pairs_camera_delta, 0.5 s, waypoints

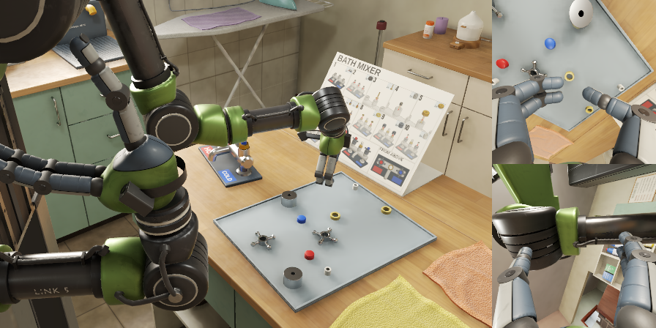R -192 -51 464, -72 -56 -41, -69 64 33, 126, tips 0 -75 146, 12 74 147, -12 74 147. L 206 38 1252, -1 85 53, 39 -48 79, 24, tips 0 20 126, 12 -22 128, -12 -22 129. Base. Camera 1666, 0 -85 -53

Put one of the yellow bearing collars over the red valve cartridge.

R: position x=+0 y=+0 z=+0 index index_x=+0 index_y=+0 index_z=+0 middle middle_x=+0 middle_y=+0 middle_z=+0 | L: position x=+24 y=+45 z=+3 rotation rx=-0.2 ry=+0.2 rz=-0.3 grip=+10 thumb thumb_x=+0 thumb_y=+6 thumb_z=+4 index index_x=+0 index_y=-3 index_z=+2 middle middle_x=+0 middle_y=-4 middle_z=+2 | base forward=+0 left=+0 turn_left=+0.0
